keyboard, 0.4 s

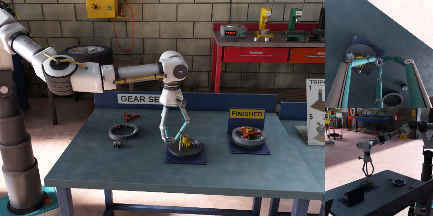R 28 563 1037, -1 100 1, -100 -1 6, 26, tips 0 -18 199, 17 11 199, -17 11 199. Base. Camera 660, 0 39 92, 100 1 0

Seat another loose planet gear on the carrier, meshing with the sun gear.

> d23 f7 w11 e1 x15
